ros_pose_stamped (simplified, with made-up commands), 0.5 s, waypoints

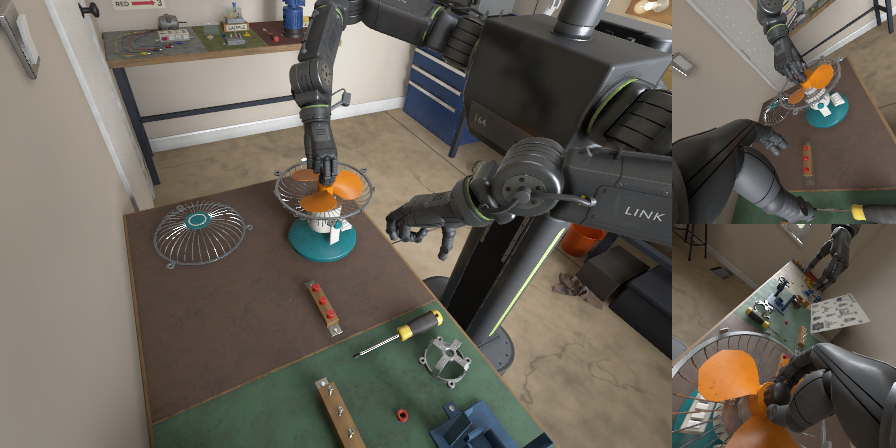R 449 -148 192, 0 -1 -100, 18 98 -1, 21, tips 12 22 104, 20 55 105, 5 56 105, -8 33 50, -18 33 45. L 431 150 258, 0 0 -100, -50 87 0, 66, tips 13 0 105, 20 -78 106, 5 -78 105, -8 -34 56, -18 -33 50. Base. Camera 740 428 651, -36 -63 -68, -89 45 6
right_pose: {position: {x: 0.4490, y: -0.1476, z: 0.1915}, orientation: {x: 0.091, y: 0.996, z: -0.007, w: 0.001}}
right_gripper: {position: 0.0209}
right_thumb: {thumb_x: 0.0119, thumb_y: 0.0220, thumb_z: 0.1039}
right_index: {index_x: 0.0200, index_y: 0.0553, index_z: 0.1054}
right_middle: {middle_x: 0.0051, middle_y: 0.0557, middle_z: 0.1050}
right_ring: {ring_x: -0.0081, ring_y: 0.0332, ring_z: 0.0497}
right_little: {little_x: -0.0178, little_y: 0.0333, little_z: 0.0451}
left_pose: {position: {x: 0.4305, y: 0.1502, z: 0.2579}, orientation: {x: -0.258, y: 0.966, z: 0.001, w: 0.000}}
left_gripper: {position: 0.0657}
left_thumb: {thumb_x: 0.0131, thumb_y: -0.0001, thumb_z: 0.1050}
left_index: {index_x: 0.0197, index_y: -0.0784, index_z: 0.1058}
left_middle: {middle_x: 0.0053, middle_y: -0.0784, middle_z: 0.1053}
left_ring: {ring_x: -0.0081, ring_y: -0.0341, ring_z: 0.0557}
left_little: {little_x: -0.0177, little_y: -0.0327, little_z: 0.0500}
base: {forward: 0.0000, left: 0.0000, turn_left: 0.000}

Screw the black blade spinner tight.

right_pose: {position: {x: 0.4491, y: -0.1466, z: 0.1910}, orientation: {x: 0.550, y: 0.835, z: -0.002, w: -0.003}}
right_gripper: {position: 0.0057}
right_thumb: {thumb_x: 0.0131, thumb_y: 0.0315, thumb_z: 0.1019}
right_index: {index_x: 0.0189, index_y: 0.0494, index_z: 0.1041}
right_middle: {middle_x: 0.0049, middle_y: 0.0505, middle_z: 0.1035}
right_ring: {ring_x: -0.0081, ring_y: 0.0342, ring_z: 0.0478}
right_little: {little_x: -0.0177, little_y: 0.0342, little_z: 0.0438}
left_pose: {position: {x: 0.4316, y: 0.1504, z: 0.2575}, orientation: {x: -0.258, y: 0.966, z: 0.001, w: 0.000}}
left_gripper: {position: 0.0658}
left_thumb: {thumb_x: 0.0130, thumb_y: -0.0007, thumb_z: 0.1050}
left_index: {index_x: 0.0197, index_y: -0.0780, index_z: 0.1058}
left_ring: {ring_x: -0.0081, ring_y: -0.0341, ring_z: 0.0558}
left_little: {little_x: -0.0176, little_y: -0.0327, little_z: 0.0500}
